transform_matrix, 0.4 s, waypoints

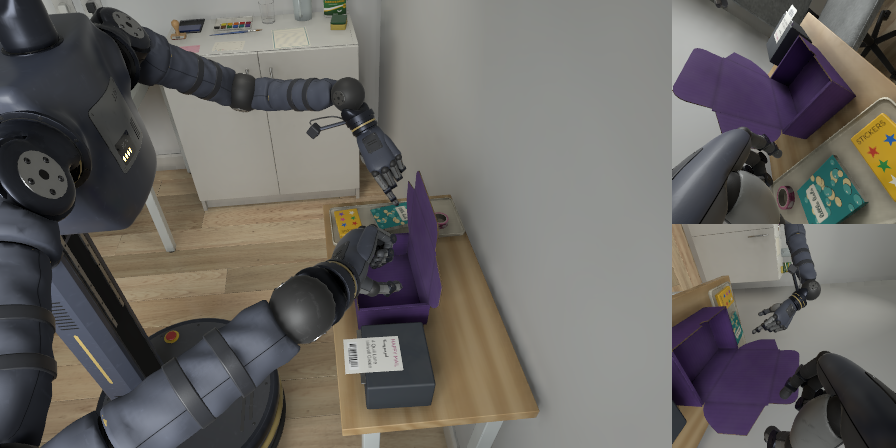R 530 -235 235, 74 20 -64, -8 98 20, 20, tips 15 22 124, 15 71 125, 6 44 75, -10 40 66, -21 39 59. L 590 123 104, 36 5 -93, -17 99 -2, 61, tips 15 5 124, 15 -98 125, 6 -44 75, -10 -40 66, -21 -39 60. Base. Camera 432 -678 755, 3 73 -68, 100 -8 -4
right matrix: -0.667 -0.082 0.740 0.530 0.097 0.976 0.195 -0.235 -0.738 0.202 -0.643 0.235; gripper: 0.020; thumb: 0.015 0.022 0.124; index: 0.015 0.071 0.125; middle: 0.006 0.044 0.075; ring: -0.010 0.040 0.066; little: -0.021 0.039 0.059
left matrix: -0.916 -0.170 0.364 0.590 -0.165 0.985 0.046 0.123 -0.366 -0.018 -0.930 0.104; gripper: 0.061; thumb: 0.015 0.005 0.124; index: 0.015 -0.098 0.125; middle: 0.006 -0.044 0.075; ring: -0.010 -0.040 0.066; little: -0.021 -0.039 0.060
base: 0.000 0.000 0.000

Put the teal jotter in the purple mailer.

right matrix: -0.474 -0.331 0.816 0.534 -0.163 0.944 0.288 -0.233 -0.865 0.003 -0.501 0.162; index: 0.015 0.072 0.125
left matrix: -0.916 -0.170 0.364 0.590 -0.165 0.985 0.046 0.124 -0.366 -0.018 -0.930 0.104; gripper: 0.060; ring: -0.009 -0.040 0.067
